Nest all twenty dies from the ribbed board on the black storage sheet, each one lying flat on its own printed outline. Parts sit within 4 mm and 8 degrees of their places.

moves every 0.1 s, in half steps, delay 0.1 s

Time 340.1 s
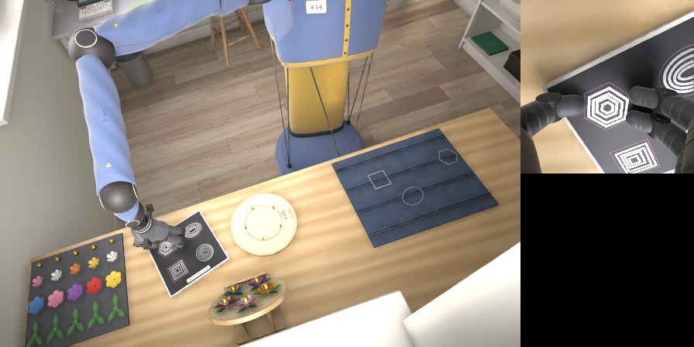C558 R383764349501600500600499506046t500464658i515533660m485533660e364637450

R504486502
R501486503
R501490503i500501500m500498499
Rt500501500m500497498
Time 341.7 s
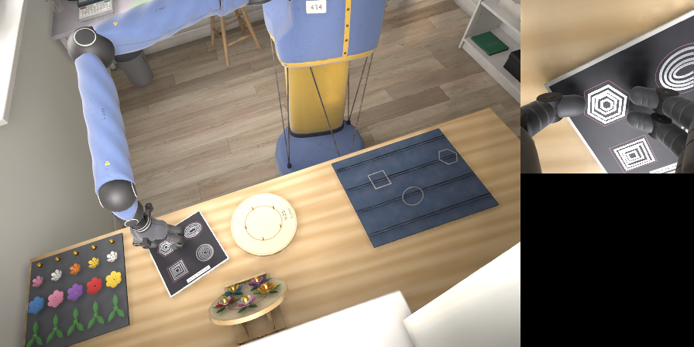C558 R383762349501600500600499506050t500463660i515535662m485535662e364635450

R546468516
R572464521
R593472528500498500500
R604480531500496500500
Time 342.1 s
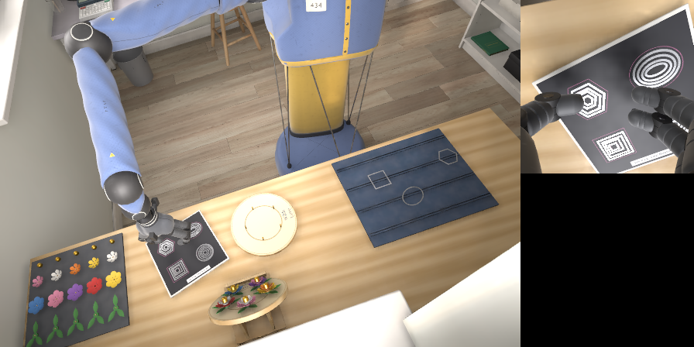C558 R395755352501600500600499506052t500462661i515537663m485536663e364633451

R606488532501496498500e515494480
R608488532501496498500
R608490532501496498500
R608492532503496499500
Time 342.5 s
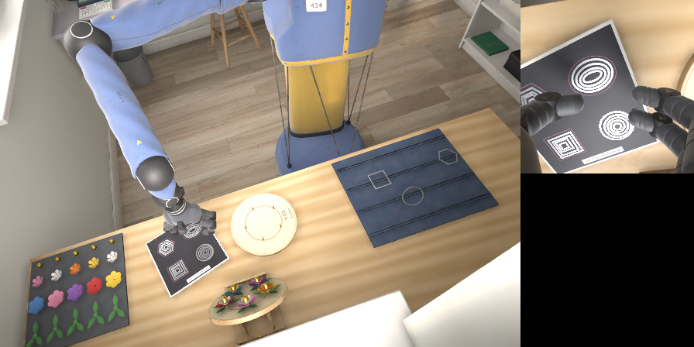C558 R417753359500600499600500509052t500462661i515537663m485536663e366632448

R608492532503496499500e525496467
R610492533501494498500e531492464
R608494532
R608496532500496500500
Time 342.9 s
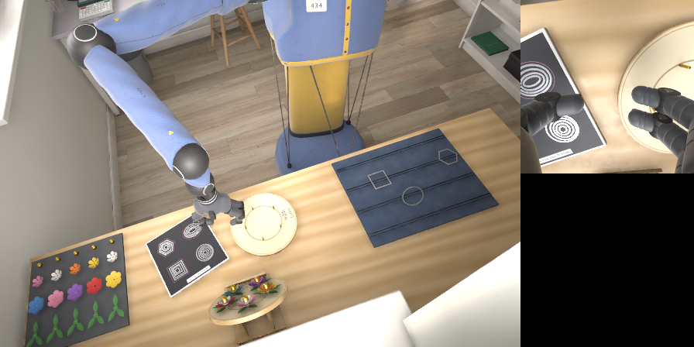C558 R440752365500600500599500512052t500462661i515537663m485536663e372630440

R608498532500496500500
R608498532501496498500e544498454
R608498532501496498500e550496452
R610496533501494498500e552498451
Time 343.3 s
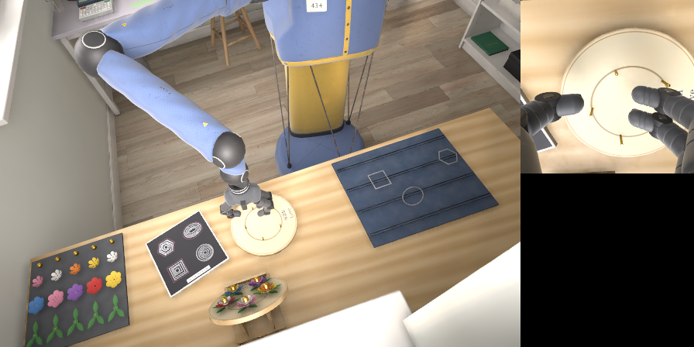C558 R460753370500600500599500514052t500462661i515537663m485536663e379630433

R610496533e554504452
R608496532500496500500e559504450
R608498532500496500500e566502448
R608496532501496498500
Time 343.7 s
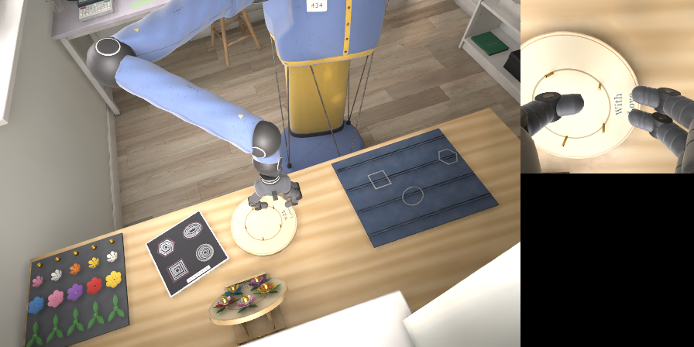C558 R486753378500600500598500518052t500462661i515537663m485536663e396629418

R606498532501496498500
R606500532500496500500
R610502533500496500500e585506450
R610502533500496500500e588496454
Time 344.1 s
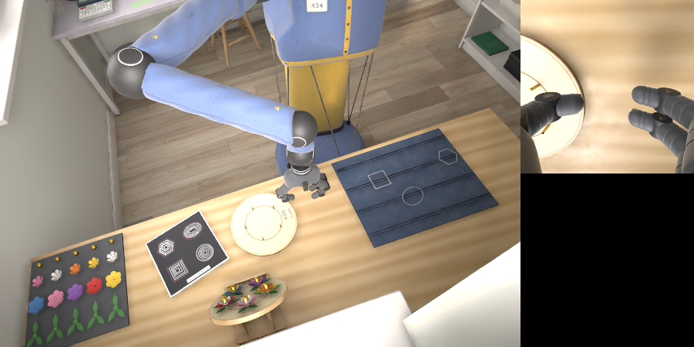C558 R509753384500600500598500520052t500462661i515537663m485536663e413630407

R608502532501494498500e599472458
R606500532e601472464
R607498530500496500500e596490466
R606502532500496500500e597510468
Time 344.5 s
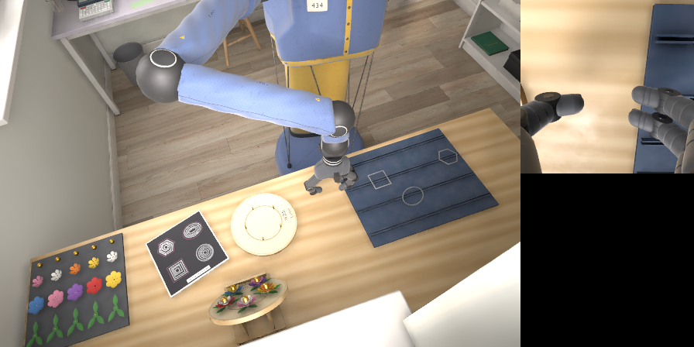C558 R532754390500600500597500523052t500462661i515537663m485536663e436625398

R608502532500496500500e598516471
R608502532498496499500e598516476
R603502530499496497500e593514482
R590506529501496498500e584516487
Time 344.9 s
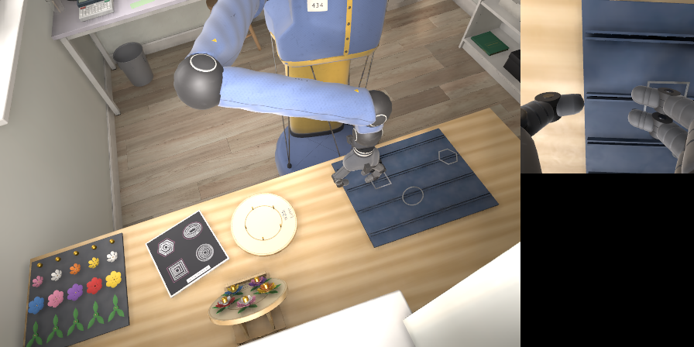C558 R554755396500600500596500526052t500462661i515537663m485536663e457627393

R576510525500496500500e568520489
R557512519e553516493
R536516512
R519516506
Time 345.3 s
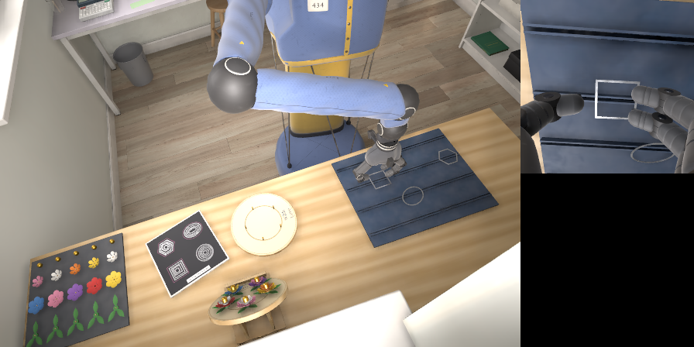C558 R568757400500600500596500528052t500462661i515537663m485536663e469630391

hold
R501502503
hold
hold
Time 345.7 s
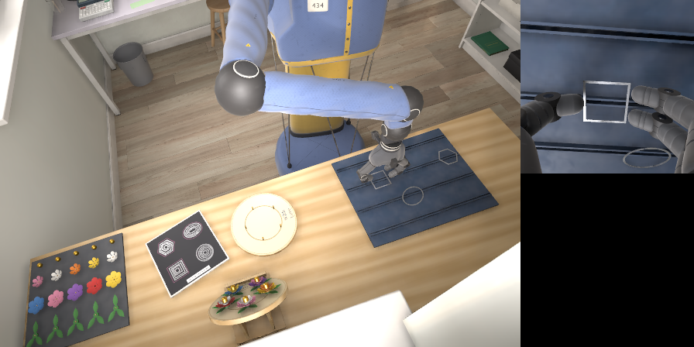C558 R570759401500600500596500528052t500462661i515537663m485536663e471631391

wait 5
R502506501500498500500
R502514501
R502514501500498500500
R502510501
